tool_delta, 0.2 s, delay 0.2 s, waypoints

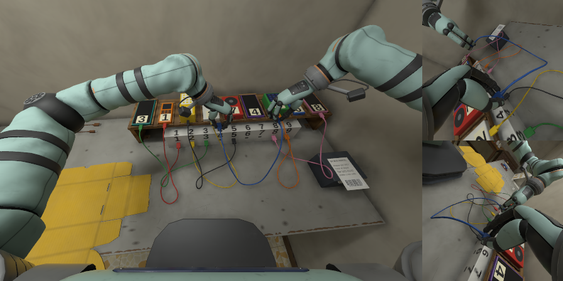R 204 307 307, -1 100 0, -100 -1 -8, 8, tips 13 28 104, 21 47 106, 5 49 104. L 30 349 315, -1 100 0, -100 -1 -6, 11, tips 12 -26 105, 19 -50 105, 5 -50 105. Base. Head 0 48. Camera 535, 0 81 59, 100 0 0

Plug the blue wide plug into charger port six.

R487481506501500510492t502517494i497488495m500494498 L513454524500500503489t502478492i500510496m500510495 B501499500
